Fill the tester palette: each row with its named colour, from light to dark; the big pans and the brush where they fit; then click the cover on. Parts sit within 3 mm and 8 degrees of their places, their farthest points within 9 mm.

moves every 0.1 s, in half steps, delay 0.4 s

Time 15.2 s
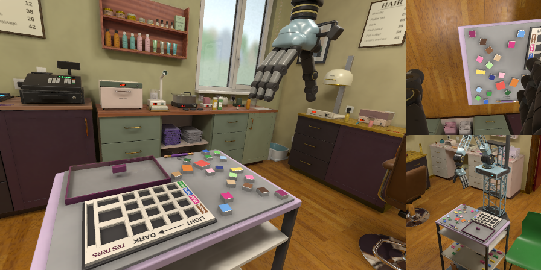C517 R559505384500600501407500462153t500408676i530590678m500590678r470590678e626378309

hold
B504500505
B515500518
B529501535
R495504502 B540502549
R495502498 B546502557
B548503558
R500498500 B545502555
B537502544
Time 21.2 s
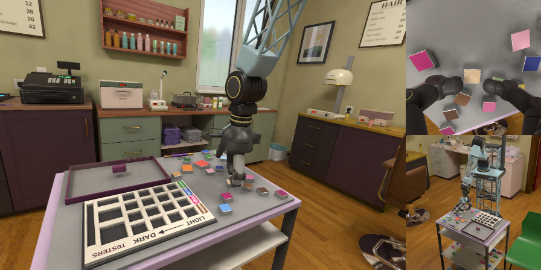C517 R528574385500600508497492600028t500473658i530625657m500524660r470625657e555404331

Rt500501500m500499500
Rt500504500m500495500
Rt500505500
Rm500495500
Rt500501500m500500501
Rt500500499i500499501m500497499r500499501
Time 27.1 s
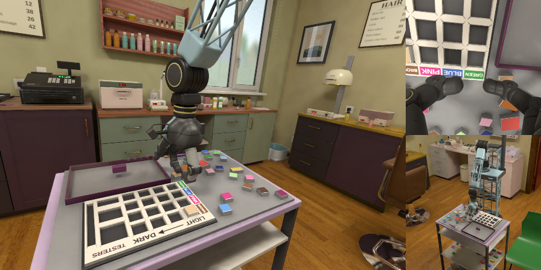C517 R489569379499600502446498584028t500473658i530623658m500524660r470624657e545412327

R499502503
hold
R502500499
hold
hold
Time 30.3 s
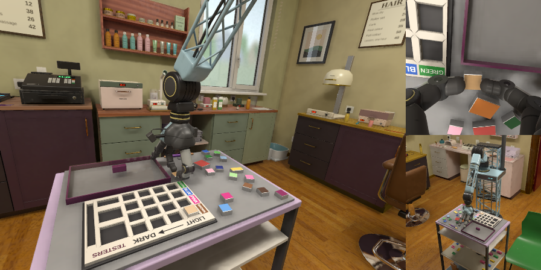C517 R484577392498600501443498582021t500476658i530626656m500520660r470622659e543423338

R507482407503504501500i500493505r500492505
R509494402503504501500i500493504r500492505
R508498400503504501500t500503498i500494504r500493504
R509500397503504501500
R509500402503504501500i500495503r500496502
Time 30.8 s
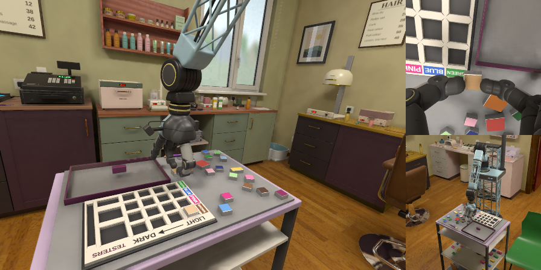C517 R485569380499600501444498583020t500476658i530613666m500520660r470611668e544414329

R508502414503504501500i500497501
R506504430503504501500
R505508452503504501500i500498501
R503510472i500497502
hold
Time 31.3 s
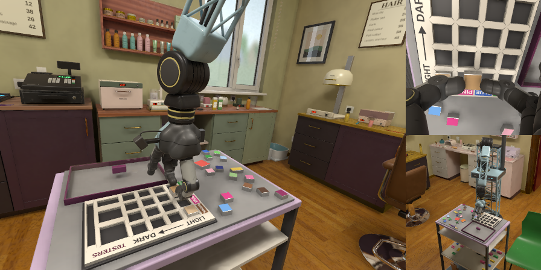C517 R489568351497600505448494585021t500476658i530604672m500520660r470601673e544404309

R501502497
hold
R500500500
hold
hold
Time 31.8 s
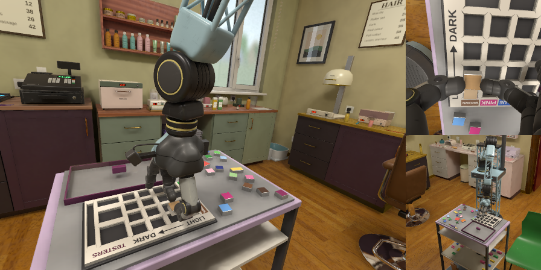C517 R489570342496600506450492586021t500476658i530601674m500520660r470600674e543403304

hold
hold
R501500502
hold
hold
hold
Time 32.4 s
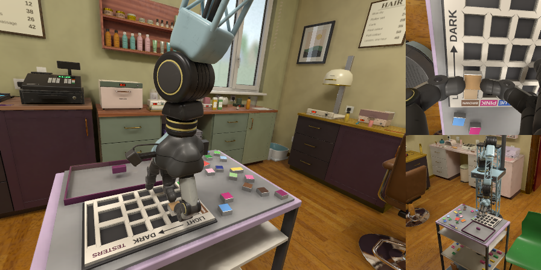C517 R489570342496600506450493586021t500476658i530600674m500520660r470600674e543403304

R500508500i500501499m500496499r500501499
R500518500t500502499i500503498m500497499r500503498
R500522500i500506497r500506497
R502520499i500507496r500507496
R500514500i500507496m500498499r500507496
R500508500t500501499i500505496r500506497
Ri500505497r500505497
Ri500504497r500504498
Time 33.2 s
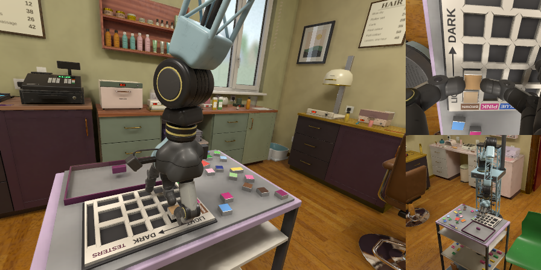C517 R490573342496600506450493586021t500476658i530603673m500520660r470603672e541405305

Ri500504498r500503498
Ri500502498
Rt500501500i500501499
Ri500499501m500499500r500499500
Rt500499500i500499501m500501500
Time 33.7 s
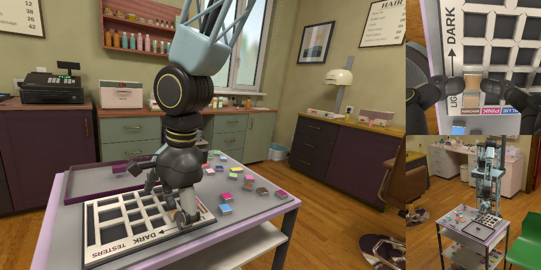C517 R490575342496600506450493586021t500476658i530614666m500520660r470613666e540407305

hold
Rt500498500m500502500
Rt500497500i500505496m500504500r500506496
Rt500498500i500509493r500508494
Rt500499500i500510492r500509493
R501498502i500508494r500507494
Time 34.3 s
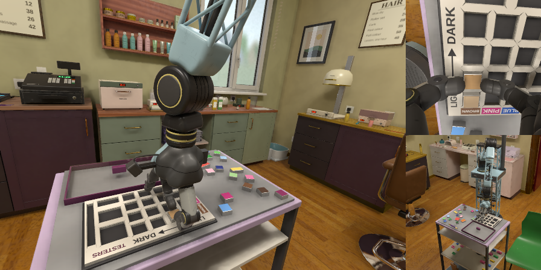C517 R490575342496600506450493586021t500476658i530612667m500520660r470612666e540407305

R503486503i500505496r500505496
R510474507500502500500
R531470521500508500500i500501499
R555474539500518500500
R574484553498530501500
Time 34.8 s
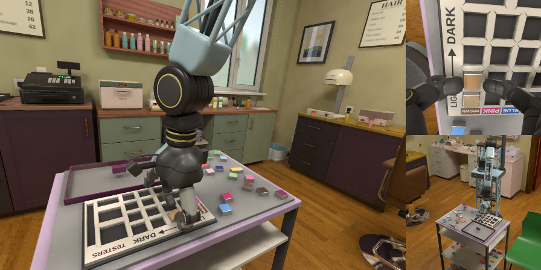C517 R490575342496600506450493586027t500474658i530622659m500524660r470621660e540406305

R581492558497538499500
R584498561497544499500i500502498
R584500561497548499500
R586500560497548499500
R584500561497548499500
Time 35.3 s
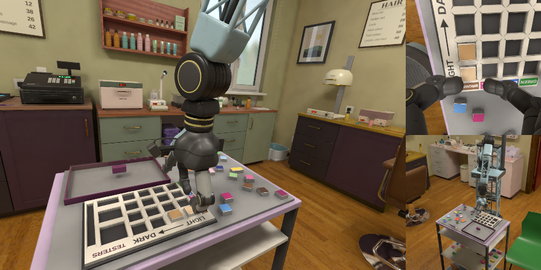C517 R500569350497600506462493592028t500473658i530623658m500524660r470624657e547400309

R583500559497548499500
R583502559497546499500
R574504553497542499500
R561504543497538499500
R541508528500528500500
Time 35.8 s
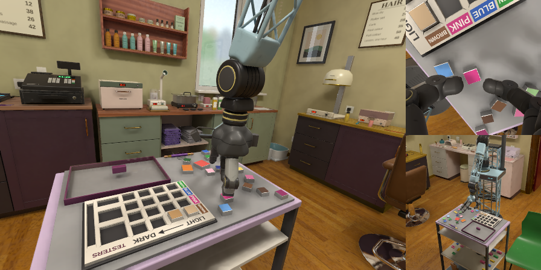C517 R523569367499600504505496600028t500473658i530623659m500524660r470624657e554398319

R523510516500516500500
R510508507499508498500
hold
hold
hold
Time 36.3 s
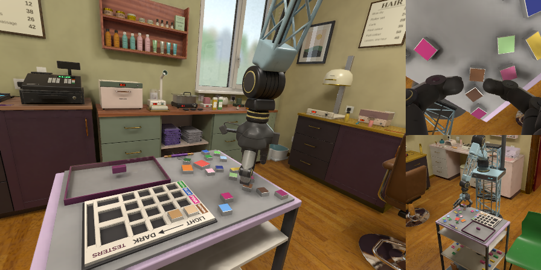C517 R540570380500600502541498591028t500473658i530623659m500524660r470624657e560398329

R499514503
R497528503
R497532503
R500524500
R502512499501500502500
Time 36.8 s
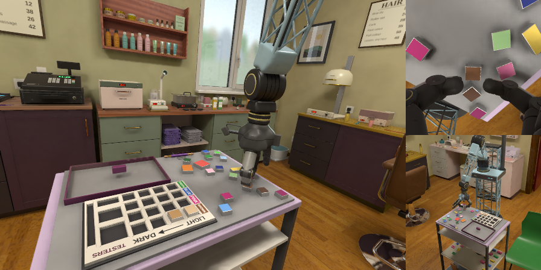C517 R542571381501600502544498590028t500473658i530623659m500524660r470624657e559399330

hold
R500500500
hold
hold
hold
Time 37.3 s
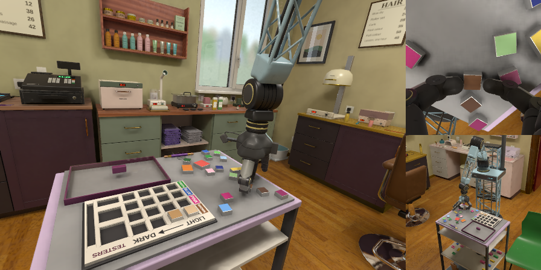C517 R541577381501600502544498590028t500473658i530623659m500524660r470624657e557404334

Rt500503500i500502498m500496500
Rt500505500m500495500
Rm500495500
Rt500504500m500495500
Rt500500499i500502498m500497498r500499501
Rt500501499i500498502m500495497r500494505
R499494498t500501498i500495504r500493506
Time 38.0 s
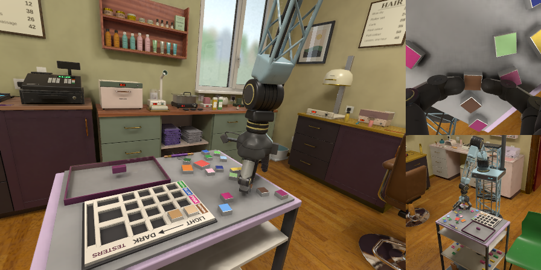C517 R541577381501600502544498590022t500476658i530622659m500521661r470624657e557404334

R497478499t500503499i500493506m500495498r500492506
R484464489500502500500i500494505r500492506
R463458475502508499500i500496503r500492506e479480437
R442466458501516497500i500497502r500492505
R424480446501520497500i500498501r500492505
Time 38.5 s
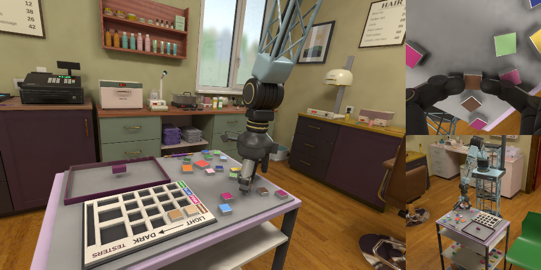C517 R541576381501600502544498590021t500476658i530618663m500520660r470619662e557403334

R418492442501520497500r500493504
R414498440501520497500t500503498r500493504
R413500438504522498500
R414500440504522498500
R415500441502522499500
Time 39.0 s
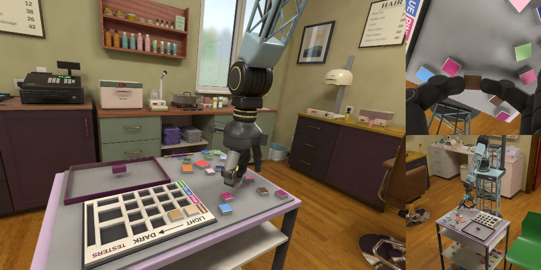C517 R527568371502600502555497583020t500476658i530608670m500520660r470607670e552399318

R417500441502522499500
R416500439502520499500
R414500440502520499500
R421502445502520499500
R431504454502522499500
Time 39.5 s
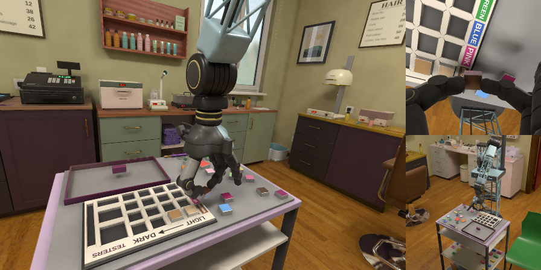C517 R502568353504600504573495568020t500476658i530606672m500520660r470601673e537406292

R449506464500520500500
R469510479500514500500
R487510490500508500500
R497504497
hold
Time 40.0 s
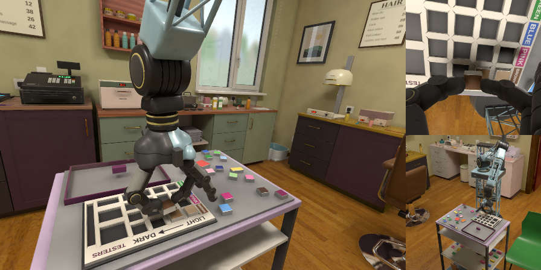C517 R484568339506600504584493554021t500476658i530606672m500520660r470601673e531413278

hold
R500500500
R500506500m500496499
R503514501t500502499i500507495m500497500r500502499
R503520501i500508494r500504498
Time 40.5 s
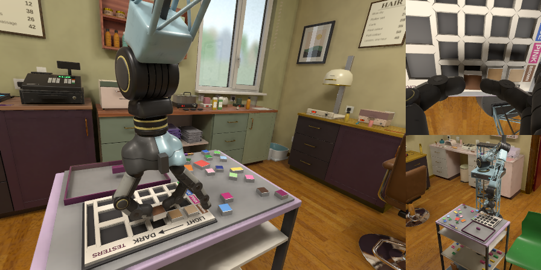C517 R481570337507600504586492550021t500476658i530606672m500520660r470601673e529417275

R503522501500502500500i500509494m500498499r500506496
R500518500i500509494r500507496
R500512500i500508494r500506496
R501506502i500506495r500505497
Rt500501499r500504497
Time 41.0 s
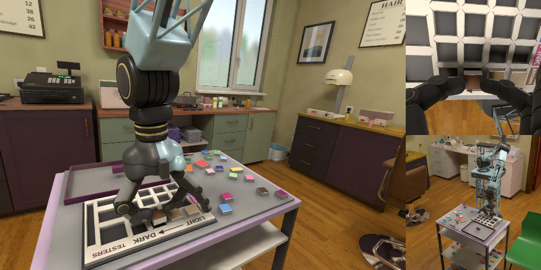C517 R481573337507600504586492550020t500476658i530608670m500520661r470604672e528418276

R500500500i500500499
Ri500498502r500503498
hold
Rt500501500i500499500m500499500r500501500
Rt500500501i500501499m500500501r500498501
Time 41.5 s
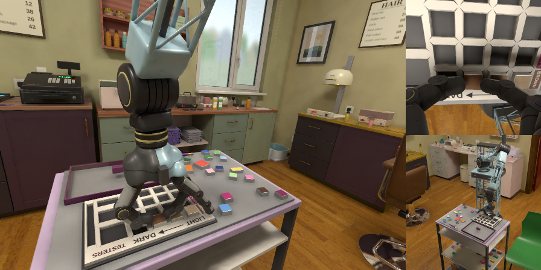C517 R481575337507600504587492549021t500476658i530617663m500520660r470612667e526420276

Rt500499500i500501499m500501500
Ri500500499
Rt500498500m500502500
Rt500497500m500503500r500502499
Rt500498500m500504500r500503498
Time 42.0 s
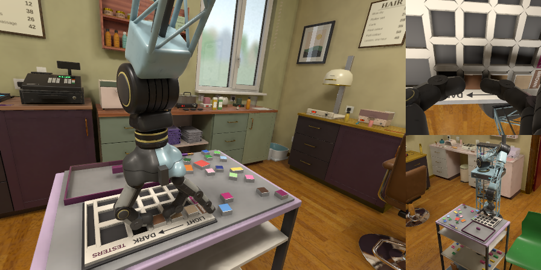C517 R481575337507600504587492549021t500476658i530613667m500520661r470612667e526420276

Ri500507495m500504500
Rm500504500
hold
R503492501i500505496e501498493
R506478504i500505496
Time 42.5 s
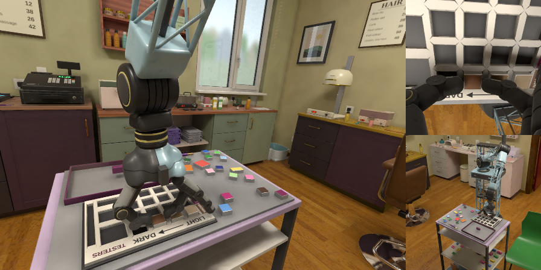C517 R481575337507600504587492549026t500474658i530608670m500523660r470614665e526420276

R523468512500494500500i500505496m500500501r500504498
R551470526500486500500m500499500r500507495
R576480539498474501500i500512490r500507494
R591490547498460501500r500505496
R595496552498450501500r500503497
